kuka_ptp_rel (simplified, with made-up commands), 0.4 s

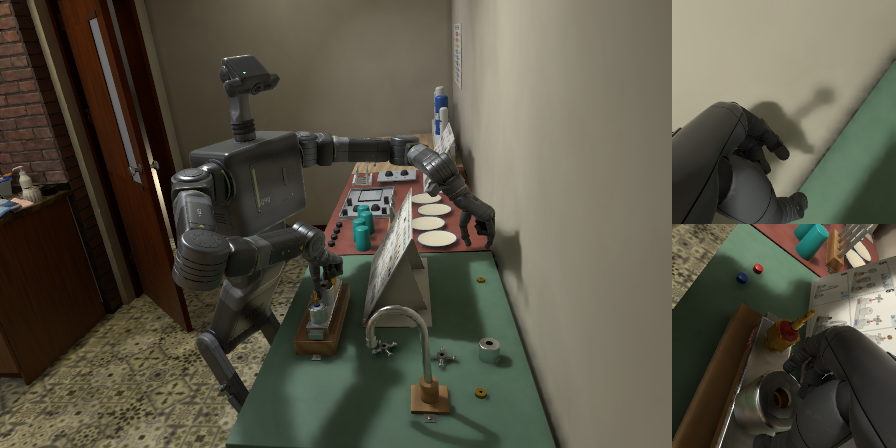R joints 80 41 -107 128 85 -42 -24, 237 -34 115, 0 0 -100, -29 96 0, 45, tips 15 6 124, 15 88 126, 6 43 74, -10 41 63, -22 40 58. L joints 79 43 -80 92 -128 69 -125, 585 212 203, 0 0 -100, -100 -4 0, 21, tips 15 -22 124, 15 -72 125, 6 -43 75, -10 -40 66, -21 -39 60. Torso joints 374. Base. Camera 978 -911 747, -57 74 -36, 81 57 -11

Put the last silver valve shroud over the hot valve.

R: PTP_REL {A1 2.64, A2 0.71, A3 2.19, A4 1.48, A5 3.32, A6 -1.89, A7 0.87}
R: GRIP(38.8)
R: SET_thumb({thumb_x 0.1, thumb_y 6.3, thumb_z 0.0})
R: SET_index({index_x 1.0, index_y -5.1, index_z 0.0})
R: SET_middle({middle_x 0.0, middle_y 0.0, middle_z -1.1})
R: SET_ring({ring_x 0.0, ring_y -0.1, ring_z 1.6})
R: SET_little({little_x 1.0, little_y -1.6, little_z 2.7})
L: GRIP(21.2)
